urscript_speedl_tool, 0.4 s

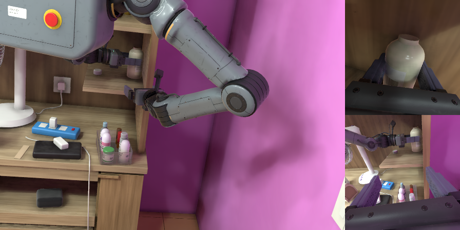R -41 534 1436, -35 14 93, 94 0 35, 94. L -86 541 1826, 95 7 30, 31 0 -95, 64. Base. Camera 1560, 5 39 92, 99 -14 0

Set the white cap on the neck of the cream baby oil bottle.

speedl(in_tool([0.000, 0.000, 0.000, 0.00, 0.00, 0.00]), a=5) # right
rq_move(0) # right
speedl(in_tool([0.032, 0.109, -0.073, 0.02, 0.02, -0.01]), a=5) # left
rq_move(109) # left
set_base([0.000, 0.000, 0.000])
